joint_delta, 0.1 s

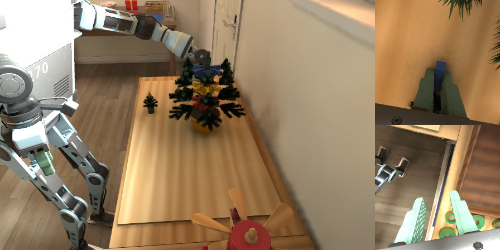R joints 116 78 -91 132 -83 94 12, 335 -338 297, 0 1 -100, 68 -74 0, 34. L joints 79 51 -86 52 -72 61 -80, 543 449 32, 9 -31 -94, -95 -31 1, 11. Torso joints 479. Base. Camera 727 -642 700, -19 77 -61, 97 23 0

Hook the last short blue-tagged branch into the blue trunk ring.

R500500500501499500500500 L504506500509498503505489 B500500500
